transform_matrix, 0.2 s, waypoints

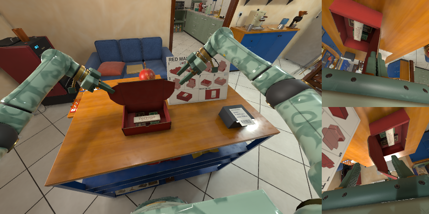R 597 -182 238, 7 64 -76, -99 14 3, 77. L 602 166 193, 7 -65 -76, 99 14 -3, 2. Base. Head -9 47. Camera 139 -12 531, 68 -10 -73, -15 -99 0
right matrix: -0.122 -0.990 0.068 0.597 -0.755 0.137 0.641 -0.182 -0.644 0.026 -0.764 0.238; gripper: 0.077
left matrix: -0.128 0.989 0.068 0.602 0.747 0.142 -0.649 0.166 -0.652 -0.032 -0.757 0.193; gripper: 0.002
base: 0.000 0.000 0.000
head: -0.151 0.817

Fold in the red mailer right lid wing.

right matrix: -0.104 -0.991 0.082 0.601 -0.755 0.133 0.642 -0.166 -0.647 0.005 -0.762 0.219
left matrix: -0.133 0.989 0.063 0.601 0.748 0.142 -0.648 0.166 -0.650 -0.039 -0.759 0.192; gripper: 0.000
